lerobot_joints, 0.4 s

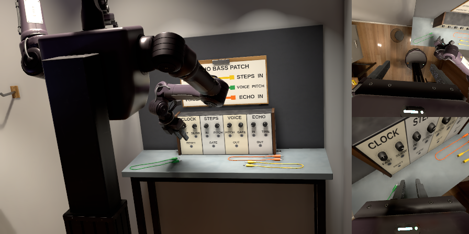R joints 51 21 -72 85 -83 -73 173, 539 -111 128, 52 -30 -80, -50 -87 0, 28. L joints 161 16 -140 90 -81 65 137, 463 173 579, 0 0 -100, 0 -100 0, 110. Torso joints 850. Base. Camera -1041 -566 640, 93 28 -24, 26 -96 -10
{"right_j1.pos": 51.3, "right_j2.pos": 20.8, "right_j3.pos": -72.2, "right_j4.pos": 85.1, "right_j5.pos": -82.9, "right_j6.pos": -72.7, "right_j7.pos": 173.1, "right_grip.pos": 25, "left_j1.pos": 161.2, "left_j2.pos": 16.4, "left_j3.pos": -139.7, "left_j4.pos": 89.6, "left_j5.pos": -80.7, "left_j6.pos": 65.3, "left_j7.pos": 136.8, "left_grip.pos": 100, "t1.pos": 849.6, "forward.pos": 0.0, "left.pos": 0.0, "turn_left.pos": 0.0}

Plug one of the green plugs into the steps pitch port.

{"right_j1.pos": 38.7, "right_j2.pos": 4.5, "right_j3.pos": -50.5, "right_j4.pos": 67.0, "right_j5.pos": -77.7, "right_j6.pos": -94.3, "right_j7.pos": 167.3, "right_grip.pos": 25, "left_j1.pos": 161.1, "left_j2.pos": 16.5, "left_j3.pos": -139.5, "left_j4.pos": 89.7, "left_j5.pos": -80.6, "left_j6.pos": 65.1, "left_j7.pos": 137.0, "left_grip.pos": 100, "t1.pos": 850.6, "forward.pos": 0.0, "left.pos": 0.1, "turn_left.pos": 0.0}
